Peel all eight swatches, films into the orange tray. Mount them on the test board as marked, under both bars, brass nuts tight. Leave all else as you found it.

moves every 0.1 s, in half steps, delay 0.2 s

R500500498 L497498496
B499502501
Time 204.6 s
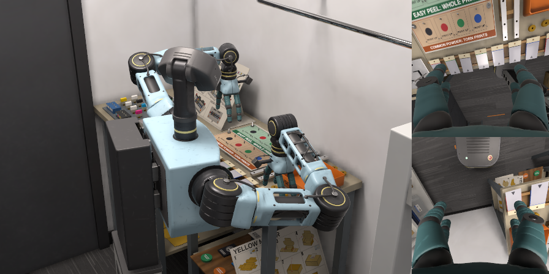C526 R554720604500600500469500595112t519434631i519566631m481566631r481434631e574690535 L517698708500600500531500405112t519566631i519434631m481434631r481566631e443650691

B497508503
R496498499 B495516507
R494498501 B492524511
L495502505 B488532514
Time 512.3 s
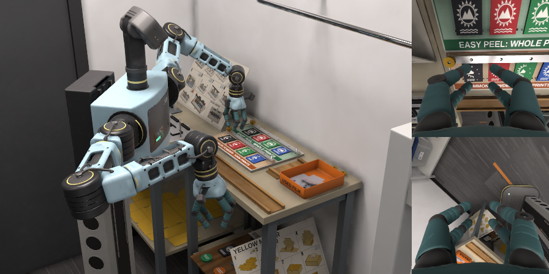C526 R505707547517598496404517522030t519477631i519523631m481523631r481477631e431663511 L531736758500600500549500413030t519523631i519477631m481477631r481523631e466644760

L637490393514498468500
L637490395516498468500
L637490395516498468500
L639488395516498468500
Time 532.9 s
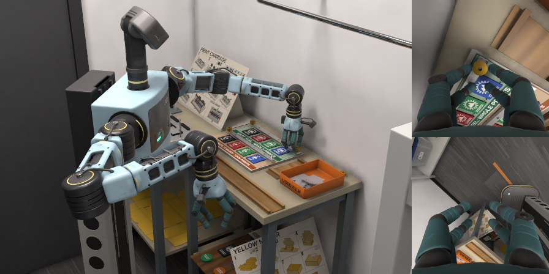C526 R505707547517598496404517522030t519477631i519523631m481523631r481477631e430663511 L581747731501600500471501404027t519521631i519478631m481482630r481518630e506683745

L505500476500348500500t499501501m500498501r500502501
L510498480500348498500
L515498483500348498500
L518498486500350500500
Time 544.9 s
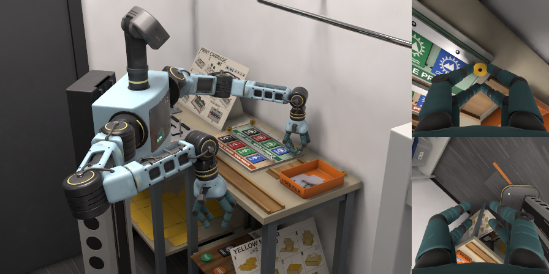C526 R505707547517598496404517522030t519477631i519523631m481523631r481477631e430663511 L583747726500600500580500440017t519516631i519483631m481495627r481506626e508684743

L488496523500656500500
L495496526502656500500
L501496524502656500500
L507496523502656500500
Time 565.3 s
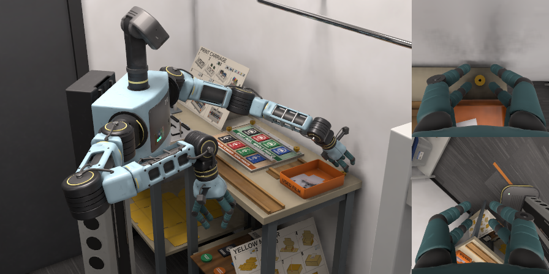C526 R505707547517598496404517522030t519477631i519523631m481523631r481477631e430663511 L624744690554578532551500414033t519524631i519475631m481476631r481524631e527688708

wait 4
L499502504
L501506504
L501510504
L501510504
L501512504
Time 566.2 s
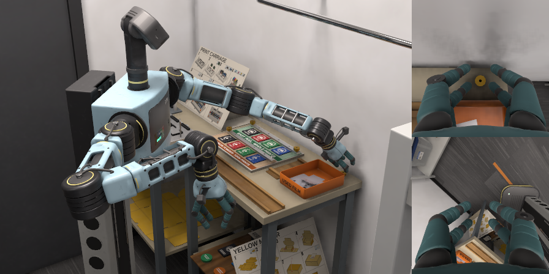C526 R505707547517598496404517522030t519477631i519523631m481523631r481477631e430663511 L624745690554578532552500414033t519524631i519475631m481476631r481524631e527688707

L503512505
L503512504
L503512504
L503512504
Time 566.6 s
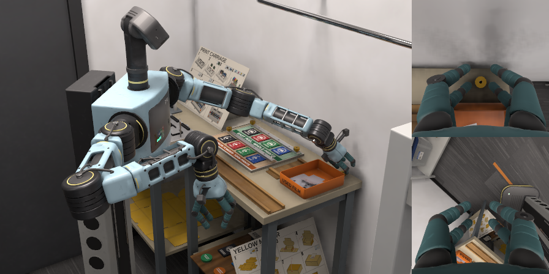C526 R505707547517598496404517522030t519477631i519523631m481523631r481477631e430663511 L625747691554578532551500414033t519524631i519475631m481476631r481524631e527688706

L503512505
L503512504500500500500
L501512504
hold
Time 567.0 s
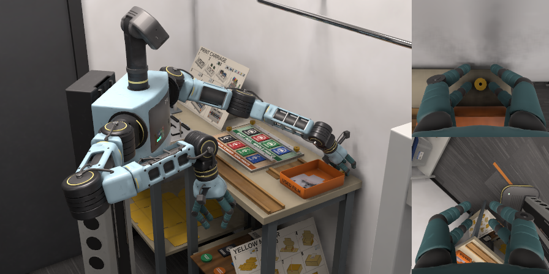C526 R505707547517598496404517522030t519477631i519523631m481523631r481477631e430663511 L626749691554578532551500414033t519524631i519475631m481476631r481524631e528689704

L498504502
hold
hold
hold
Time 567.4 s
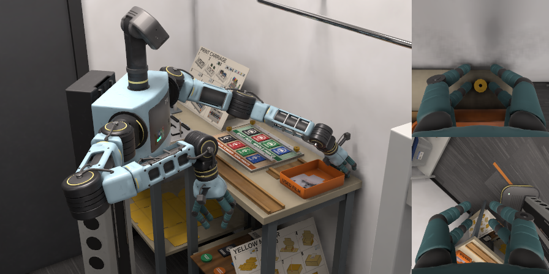C526 R505707547517598496404517522030t519477631i519523631m481523631r481477631e430663511 L626751692553578532552500414033t519524631i519475631m481476631r481524631e528689703

Lt500495500i500506500m500504500r500495500
hold
Li500506500m500504500r500495500
Lt500496500i500505500m500504500r500495500
Lt500498500i500501499m500502500r500499499
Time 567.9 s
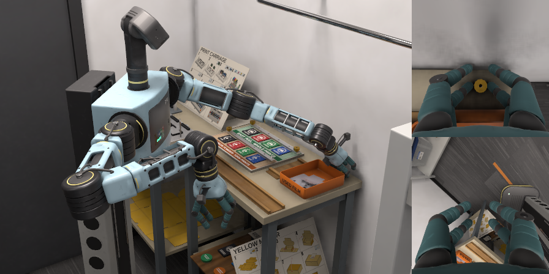C526 R505707547517598496404517522030t519477631i519523631m481523631r481477631e430663511 L626751692553578532552500414023t519520631i519481631m481480631r481520631e528689703

Lt500494498i500510496m500509497r500490496
Lt500488495i500520491m500520492r500479491
Lt500484493i500526487m500527487r500472487
Lt500489495i500518491m500525488r500475488
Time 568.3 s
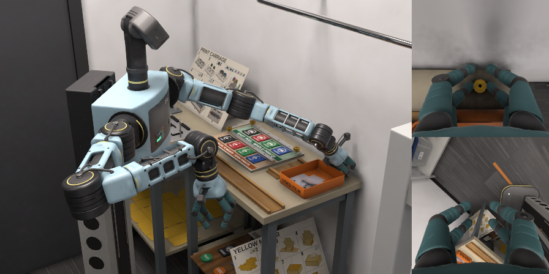C526 R505707547517598496404517522030t519477631i519523631m481523631r481477631e430663511 L626751692553578532552500414006t519513629i519490628m481482631r481517630e528689703

Lt500497499i500506497m500521491r500480491
Lt500504501i500496502m500511496r500490496
Lt500509503i500488504m500503499r500498499
Lt500507503i500486505m500503500r500500501
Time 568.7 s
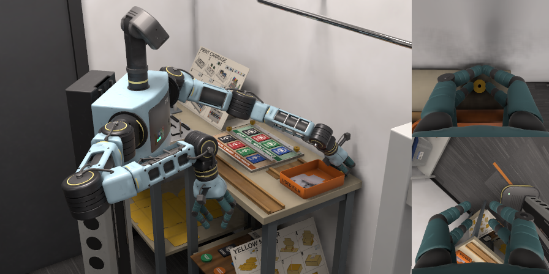C526 R505707547517598496404517522030t519477631i519523631m481523631r481477631e430663511 L626751692553578532552500414000t519510628i519497626m481482631r481516630e528689703

Lt500504503m500504501
Lr500499501
Li500499501m500505500r500498500
L496486499i500500501m500505499r500497500
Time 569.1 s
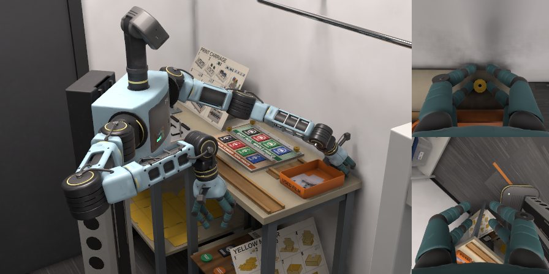C526 R505707547517598496404517522030t519477631i519523631m481523631r481477631e430663511 L626751692553578532552500414017t519517631i519484630m481481632r481518632e528689703

L491464496m500505499r500496500
L485438495m500505498r500495499
L476422495m500505498
L460424502500496500500m500506498r500494498
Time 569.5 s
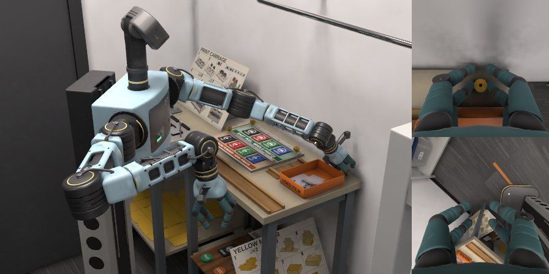C526 R505707547517598496404517522030t519477631i519523631m481523631r481477631e430663511 L625746691554578532551500414017t519517631i519484631m481482632r481519632e528688706

L434438516500488500500
L405460534500480502500r500493498e473488587
L380480550500474502500
L366492561500470502500m500507498r500492497
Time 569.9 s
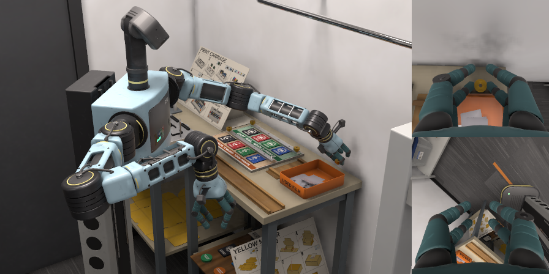C526 R505707547517598496404517522030t519477631i519523631m481523631r481477631e430663511 L616736692552578534555499417017t519517631i519484631m481483632r481518632e525686718

L356500565500468502500
L354500565500468502500r500492497
L354502565500468502500m500508497r500492497
L358500565501468504500
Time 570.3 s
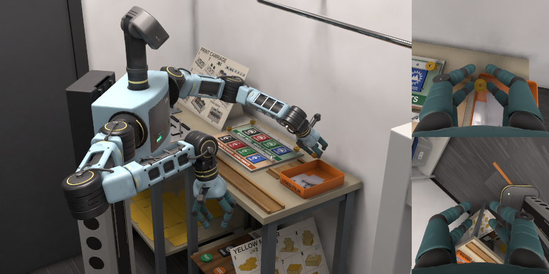C526 R505707547517598496404517522030t519477631i519523631m481523631r481477631e430663511 L594735702547578542568499427017t519517631i519484631m481482632r481518632e516685735

L364502561501468504500r500491497
L381504554501472504500m500509497
L403512545500478502500
L427520534500484502500
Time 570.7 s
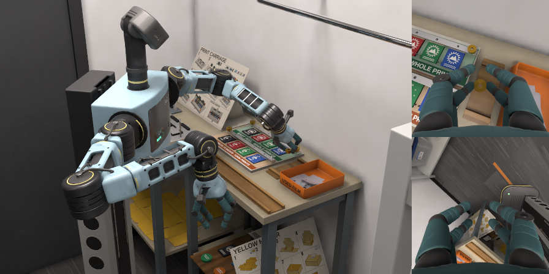C526 R505707547517598496404517522030t519477631i519523631m481523631r481477631e430663511 L571735711539578549579499439017t519517631i519484631m481482632r481518631e506682746

L450528525m500510496r500490497
L468528515
Lr500490496
Lm500510496
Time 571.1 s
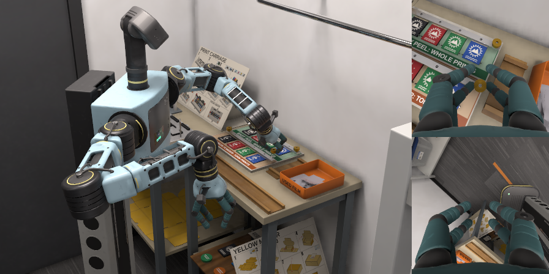C526 R505707547517598496404517522030t519477631i519523631m481523631r481477631e430663511 L562739716535578552583500444017t519517631i519484631m481482631r481518631e501680750

Lr500489496
Lm500511496
hold
Lm500512496
Lr500489496
L498500500r500488496
L498502500
L500504500m500513496
L500508500
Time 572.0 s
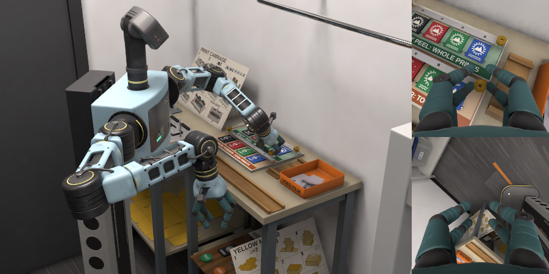C526 R505707547517598496404517522030t519477631i519523631m481523631r481477631e430663511 L561740716534578552583500445017t519517631i519484631m481482631r481517631e501680750

L500510500
L498512500m500514495r500487496
L498514500
L498514500
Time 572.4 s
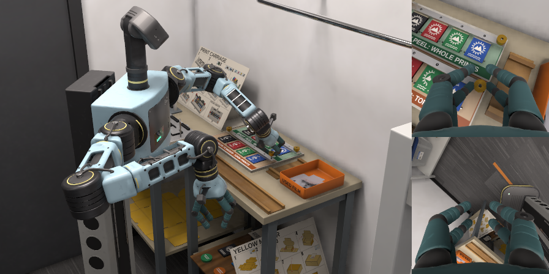C526 R505707547517598496404517522030t519477631i519523631m481523631r481477631e430663511 L561742716534578552583500445017t519517631i519484631m481482631r481517631e501681750

L498512500
L498508500m500515495
Lr500486496
L498502500
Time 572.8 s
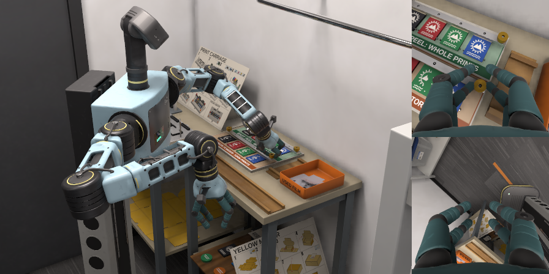C526 R505707547517598496404517522030t519477631i519523631m481523631r481477631e430663511 L561744716534578552583500445017t519517631i519484631m481483631r481517631e501682749

hold
Lr500486495
hold
L498502500500510500500m500516494
L498502500500526500500r500485494
L500502500500542500500
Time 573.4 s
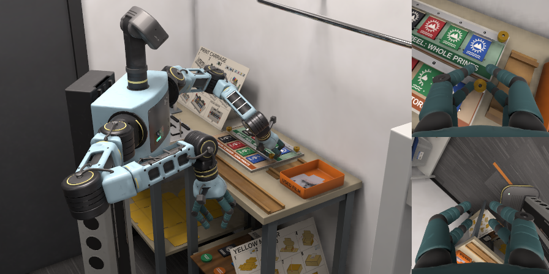C526 R505707547517598496404517522030t519477631i519523631m481523631r481477631e430663511 L561744716535578552583500444017t519517631i519484631m481483631r481517632e501682749

L500502500500552500500
L500502500500554500500m500517494
L500502498500556500500
L500502498500556500500r500485494
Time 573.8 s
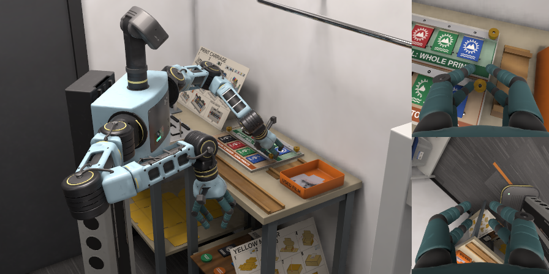C526 R505707547517598496404517522030t519477631i519523631m481523631r481477631e430663511 L562744716545578543569500427017t519517631i519484631m481483631r481517631e497679753

L500502498500556500500m500517493
L498502498500556500500m500518493
L498502498500556500500r500485494
L498502498498556500500r500484494
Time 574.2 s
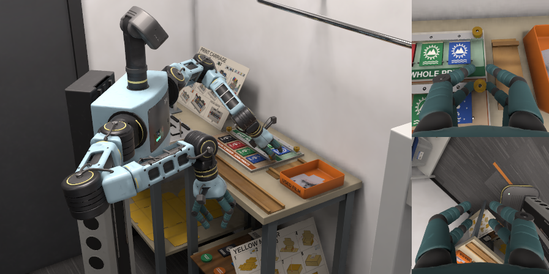C526 R505707547517598496404517522030t519477631i519523631m481523631r481477631e431663511 L562744715557578525540501408017t519517631i519484631m481483631r481517631e489671758

L498502498498556500500m500518493
L498502498498556500500
L498502498500556500500
L498500498500556500500m500519493
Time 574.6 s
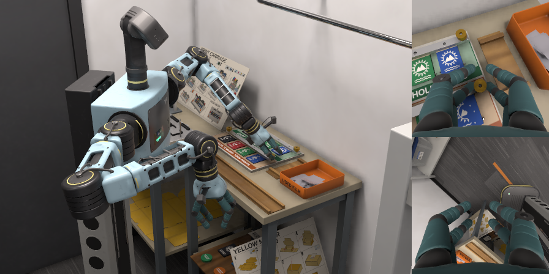C526 R505707547517598496404517522030t519477631i519523631m481523631r481477631e431663511 L562744714562578506509500400017t519517631i519484631m481483631r481517631e483664760

L497502496500556500500
L498502498498548500500m500519492r500483493
hold
Lm500520492
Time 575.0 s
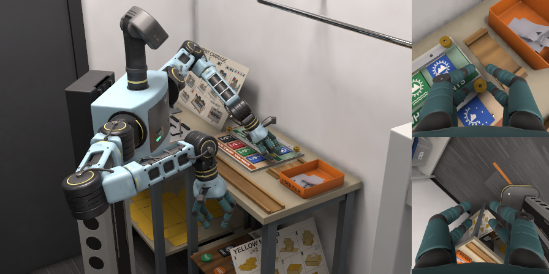C526 R505707547517598496404517522030t519477631i519523631m481523631r481477631e431663511 L562744713561579489482501402017t519517631i519484631m481483631r481517631e479661761

hold
hold
hold
L498500500
Lr500482493
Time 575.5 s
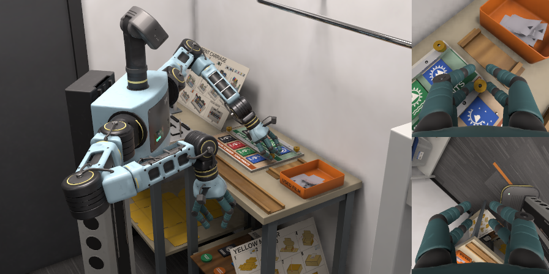C526 R505707547517598496404517522030t519477631i519523631m481523631r481477631e431663511 L562744713559579483473500404017t519517631i519484631m481483631r481517631e478659761

Lm500521492
hold
Lt500505500i500495500m500515493r500488494
Lm500514493r500489494
Li500495500m500513493r500489494
L496500499500498500500m500512494r500490495
L496498499
L496492499m500511495r500491496
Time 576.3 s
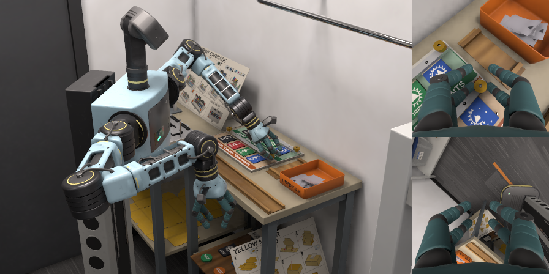C526 R505707547517598496404517522030t519477631i519523631m481523631r481477631e430663511 L562744713560579483473500404026t519521631i519479631m481483630r481518630e478659761

L496484499500494502500m500510496r500492497
L492476502502480508500m500509496
L490472502504456518500r500493498
L486480501502420530500m500508497r500494498
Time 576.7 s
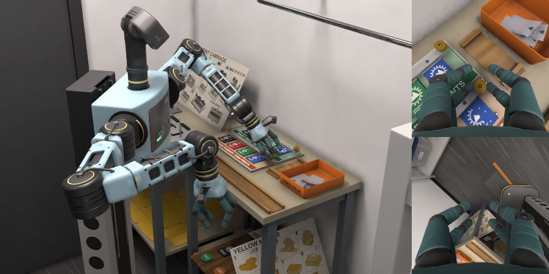C526 R505707547517598496404517522030t519477631i519523631m481523631r481477631e430663511 L562743713559579486477500403027t519521631i519478631m481483630r481518630e478659761

L485494497498390539500m500498501r500501501
L486500493491372545500m500491504r500508503
L488502490485366544500m500489504r500509503
L491504486476364542500
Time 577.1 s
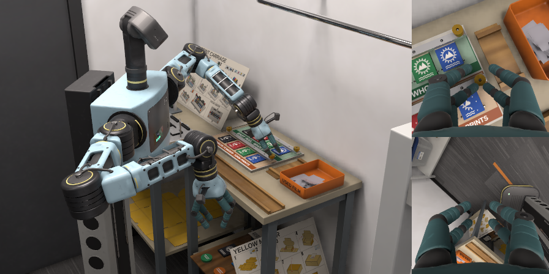C526 R505707547517598496404518522030t519477631i519523631m481523631r481477631e430663511 L560741714547588508520498402027t519522631i519478631m481488628r481513629e482663760

L494504483469364535500
L498504480463364528500
L505504483461364520500
L512504487464364512500
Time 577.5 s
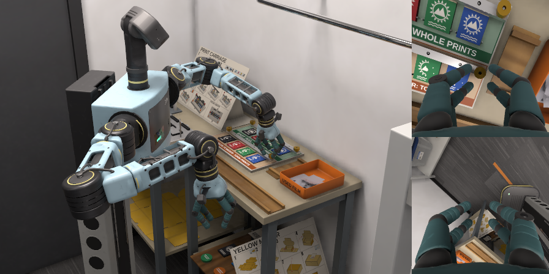C526 R505707547517598496404517522030t519477631i519523631m481523631r481477631e430663511 L558742712514598517583498445027t519522631i519478631m481479631r481521631e495674755

L517502492472364504500
L518500498483364497500
L518500506493364497500e505500497
L517500511500366498500
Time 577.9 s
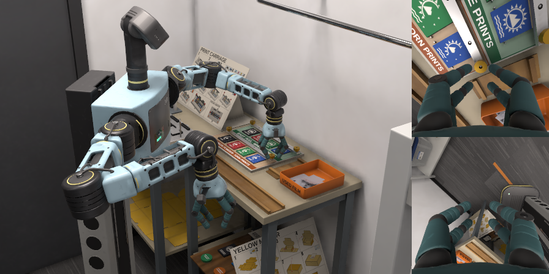C526 R505707547517598496404517522030t519477631i519523631m481523631r481477631e430663511 L561743710500600501596500529027t519522631i519478631m481479631r481521631e498678752

L515500515500366500500
L512498518500364500500
L506500519500364500500
L503504522502364500500
